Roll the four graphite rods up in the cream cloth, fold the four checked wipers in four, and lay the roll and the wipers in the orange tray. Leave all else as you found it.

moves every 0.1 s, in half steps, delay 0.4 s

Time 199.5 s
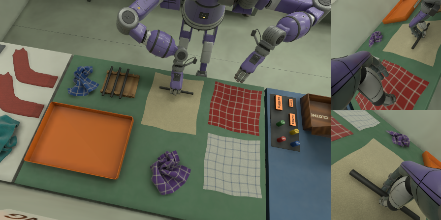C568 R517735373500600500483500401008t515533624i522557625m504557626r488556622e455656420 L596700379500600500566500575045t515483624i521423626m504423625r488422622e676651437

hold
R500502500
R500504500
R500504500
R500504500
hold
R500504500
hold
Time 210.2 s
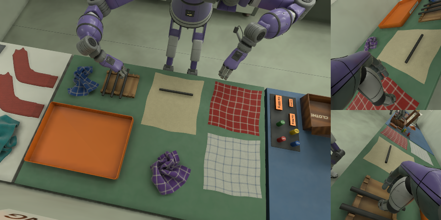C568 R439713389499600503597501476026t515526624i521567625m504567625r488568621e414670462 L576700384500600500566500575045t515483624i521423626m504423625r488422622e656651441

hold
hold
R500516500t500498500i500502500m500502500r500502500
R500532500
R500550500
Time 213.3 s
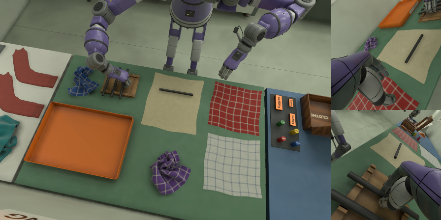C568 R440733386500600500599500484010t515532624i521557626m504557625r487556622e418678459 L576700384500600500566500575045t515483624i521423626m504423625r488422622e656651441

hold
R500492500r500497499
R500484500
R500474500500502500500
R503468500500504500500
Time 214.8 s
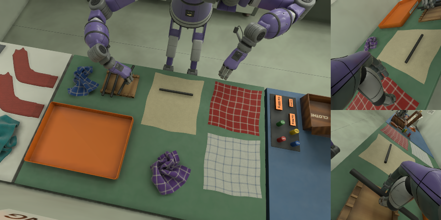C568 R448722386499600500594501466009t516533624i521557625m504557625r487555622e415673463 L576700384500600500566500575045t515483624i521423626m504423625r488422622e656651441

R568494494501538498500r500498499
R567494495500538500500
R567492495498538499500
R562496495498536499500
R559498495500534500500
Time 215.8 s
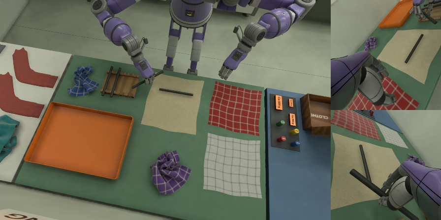C568 R481719383500600500554500416009t515533624i521557625m504556625r487555621e418678459 L576700384500600500566500575045t515483624i521423626m504423625r488422622e656651441

R564508499500540500500
R564510499500540500500
R564512499499538502500
R562514499499536502500
R556516500500532500500
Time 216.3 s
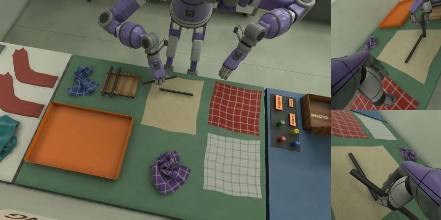C568 R496720382500600501525501403009t515533624i521557625m504556625r487555621e428688447 L576700384500600500566500575045t515483624i521423626m504423625r488422622e656651441

R552518499500530500500
R544520499500526500500
R537518499500520500500e548516480
R528520498500514500500t498514496e534510487
R521520498499508502500
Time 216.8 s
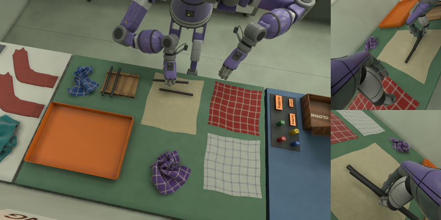C568 R512724382500600500492500400009t515533624i521557625m504556625r487555621e446698436 L576700384500600500566500575045t515483624i521423626m504423625r488422622e656651441

R513528499500504500500
R508534499500502500500
R506534499
R503526500
R500518500
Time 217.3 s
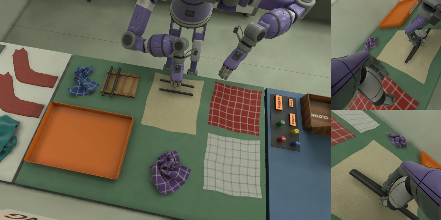C568 R518730382500600500482500402009t515533624i521557625m504556625r487555621e454701433 L576700384500600500566500575045t515483624i521423626m504423625r488422622e656651441

R498512499
R500506497
R500504497
hold
hold
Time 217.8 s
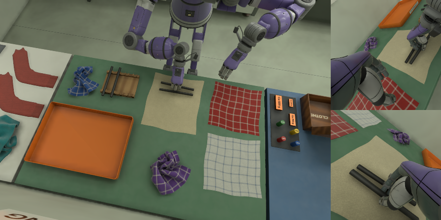C568 R519736381500600500482500402009t515533624i521557625m504556625r487555621e455704435 L576700384500600500566500575045t515483624i521423626m504423625r488422622e656651441

hold
Rt499507498i500496499m500498500r500499499
Rt500501500i500499500m500499500r500499500
R500502500t500499500i500501500m500501500r500501500
Rt500499500i500502500m500502500r500502500
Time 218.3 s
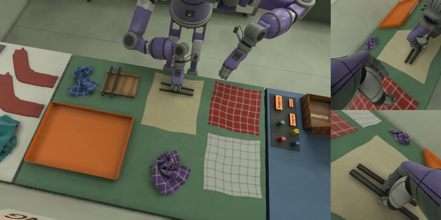C568 R519736381500600500482500402009t515533624i521557625m504556625r487555621e455704435 L576700384500600500566500575045t515483624i521423626m504423625r488422622e656651441

Rt500499500i500502500m500503500r500503500
Rt500498500i500503500m500504500r500504500
Rt500496499i500506499m500508499r500508500
Rm500508499
Rt500499500i500503500m501507500
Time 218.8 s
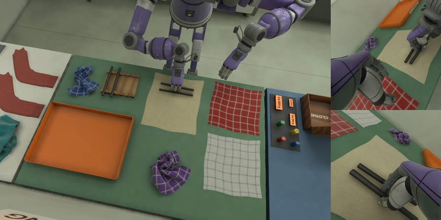C568 R519737381500600500482500402013t515531625i521559626m503558626r487557621e455704435 L576700384500600500566500575045t515483624i521423626m504423625r488422622e656651441

Rt500501500
hold
hold
Rt500501500m500500501
Rm500499501
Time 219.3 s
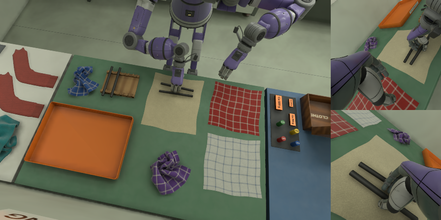C568 R519737381500600500482500402023t515528624i521565625m504567625r487565621e455704435 L576700384500600500566500575045t515483624i521423626m504423625r488422622e656651441

Rm500498500
Rm500498500
Rm500498500
R500498500
R500494500
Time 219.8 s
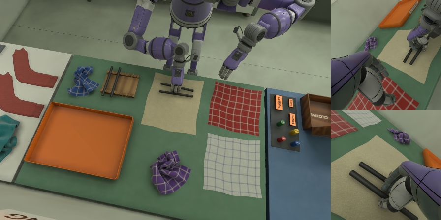C568 R519737381500600500482500402021t515529624i521565625m504567626r487565621e455704435 L576700384500600500566500575045t515483624i521423626m504423625r488422622e656651441

R500488500
R499480502
R499474502
R499470502
R497468500500498500500e495484487
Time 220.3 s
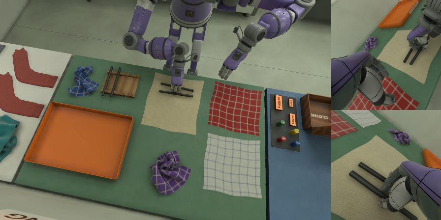C568 R518735381500600500482500402020t515529624i521565625m504565626r487565621e455704435 L576700384500600500566500575045t515483624i521423626m504423625r488422622e656651441

R490470500500494500500
R479474502500490500500
R468480504500484500500
R455480505500480500500
R443480504500474500500
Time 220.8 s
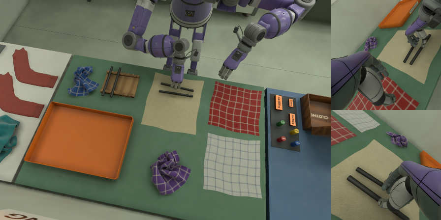C568 R517727381500600500485500401020t515529624i521565625m504565626r487565621e453701432 L576700384500600500566500575045t515483624i521423626m504423625r488422622e656651441

R433480505500468500500
R425484506502464501500
R421486508503462500500
R418488509501462498500e420440569
R418488509500462500500
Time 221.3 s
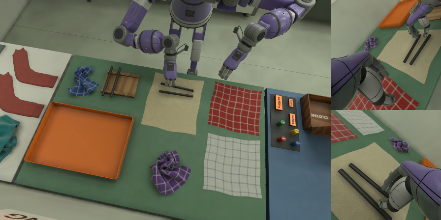C568 R503722383500600500508500400020t515529624i521565625m504565626r487565621e438694440 L576700384500600500566500575045t515483624i521423626m504423625r488422622e656651441

R418490506500460500500
R419492507501460498500
R428496506501464498500
R431498505500466500500
R436500504500468500500
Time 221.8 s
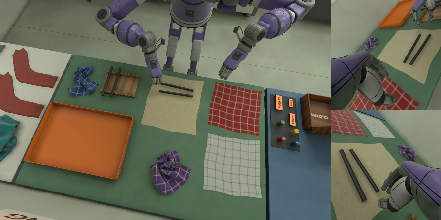C568 R484719385499600500539501408020t515529624i521565625m504565626r487565621e419680457 L576700384500600500566500575045t515483624i521423626m504423625r488422622e656651441

R439500504500468500500
R439502504500468500500
R441502505500470500500
R441504505500468500500
R443504504500468500500
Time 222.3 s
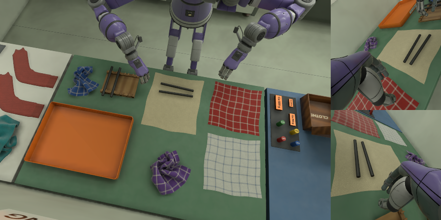C568 R466719386500600500565500424020t515529624i521565625m504565626r487565621e413671467 L576700384500600500566500575045t515483624i521423626m504423625r488422622e656651441

R443504504502468501500
R444506503502470501500
R443506502500468500500
R444508503500468500500
R444510503499468502500
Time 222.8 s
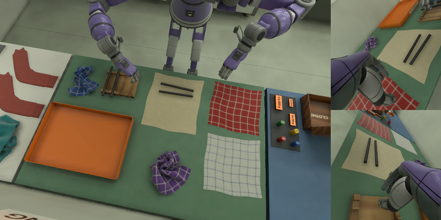C568 R451719387500600500583500445020t515529624i521565625m504565626r487565621e412669469 L576700384500600500566500575045t515483624i521423626m504423625r488422622e656651441

R447512502500470503500e507502473
R454512502502474501500
R463510501500478500500
R472508502500482500500
R480504501500488503500
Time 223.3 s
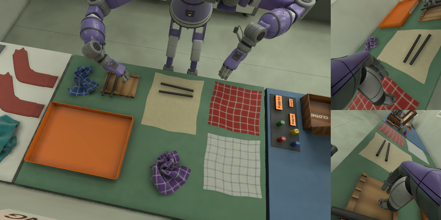C568 R435722388500600500596500473020t515529624i521565625m504565626r487565621e414671464 L576700384500600500566500575045t515483624i521423626m504423625r488422622e656651441

R490504500500494503500
R497502500500498500500
hold
hold
R497504500t500497500i500503500m500503500r500503500
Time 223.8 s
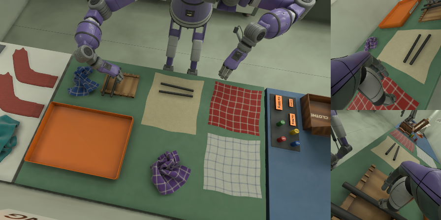C568 R430723388500600500599500484020t515529624i521565625m504565626r487565621e415672460 L576700384500600500566500575045t515483624i521423626m504423625r488422622e656651441

R496508499t500495500i500505500m500505500r500505500
R494514501
R494520501
R494524501
R497526500
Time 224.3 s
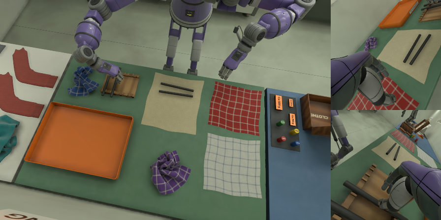C568 R429724388500600500599500484025t515527624i521567625m504567626r487568621e415672460 L576700384500600500566500575045t515483624i521423626m504423625r488422622e656651441

R500526500
R500524500
R500518500
R500512500
R500506500
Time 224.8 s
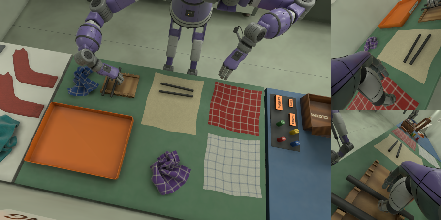C568 R428730389500600500599500484030t515525624i521569625m504570626r487570621e416674460 L576700384500600500566500575045t515483624i521423626m504423625r488422622e656651441

hold
hold
hold
Rt500505500i500495500m500494500r500495500
hold
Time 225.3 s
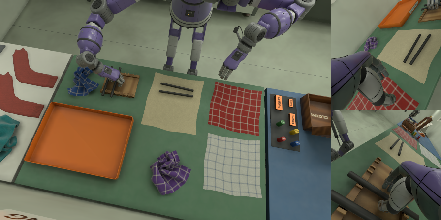C568 R428733388500600500599500484030t515525624i521569625m504570626r487570621e417676459 L576700384500600500566500575045t515483624i521423626m504423625r488422622e656651441

Ri500495500m500494500r500495500
Rt500504500i500495500m500494500r500495500
Ri500495500m500494500r500495500
Rt500503500i500494500m500494499r500495500
Rt500499500i500494500m500494499r500495500
Ri500494500m500494500r500495500
Ri500494500m499500500r500495500
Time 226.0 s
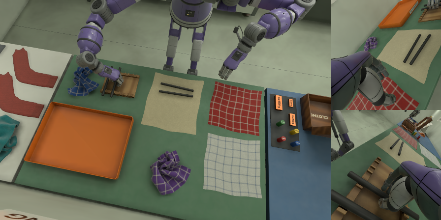C568 R428733388500600500599500484014t515531624i521561626m504559626r487561622e417676459 L576700384500600500566500575045t515483624i521423626m504423625r488422622e656651441

Rt500502500m500500499r500494500
Rt500509498i499497498m500499498r500494500
Rt501514496i499495497m500496498r501498499
Rt501517495i499493497m500496499r501496499
Ri499493497
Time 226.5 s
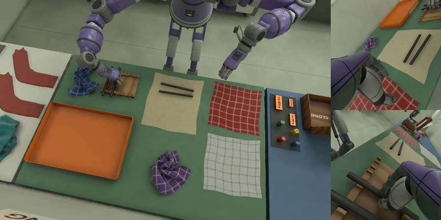C568 R429733388500600500599500484011t515529625i522554626m504556625r487554622e417676459 L576700384500600500566500575045t515483624i521423626m504423625r488422622e656651441

Ri499492497m500496499r501497499
Rr501495498
hold
Rr500496498
hold
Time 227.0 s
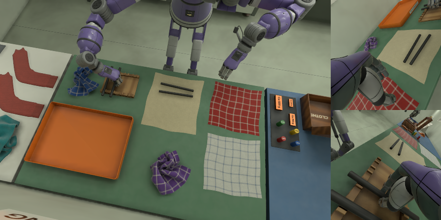C568 R428733388500600500599500484009t515531624i521554625m504555625r487554623e417676459 L576700384500600500566500575045t515483624i521423626m504423625r488422622e656651441

hold
R500492500
R500484500
R500472500500502500500
R503466500500504500500
R506466499500506500500
R510470500500510500500
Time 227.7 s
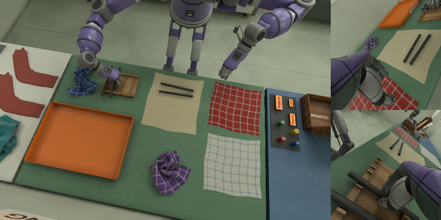C568 R429732388500600500599500484009t515531624i521555625m504554625r487553622e416675459 L576700384500600500566500575045t515483624i521423626m504423625r488422622e656651441

R519478501500514500500
R530482502500518500500
R543484501500522500500e489484526
R553486501500526500500
R564488503501530498500
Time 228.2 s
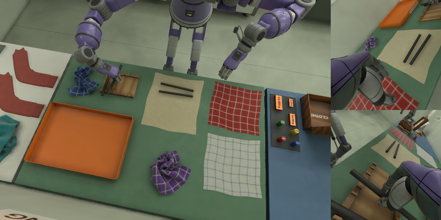C568 R430724388500600500598500479009t516531624i521555625m504554625r487552622e414672462 L576700384500600500566500575045t515483624i521423626m504423625r488422622e656651441

R571488503500534497500t499515496m501496498r501498499
R577490502498536499500
R581492503500538500500
R583494504500538500500
R585494504500538500500
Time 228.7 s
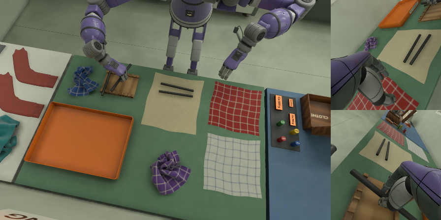C568 R443721389500600501590501457008t516531624i521555625m504554625r487552622e412669469 L576700384500600500566500575045t515483624i521423626m504423625r488422622e656651441

R578494503500536497500
R578496503500536497500
R575498504498536499500
R569498502500534500500e514524466
R569502502500536500500
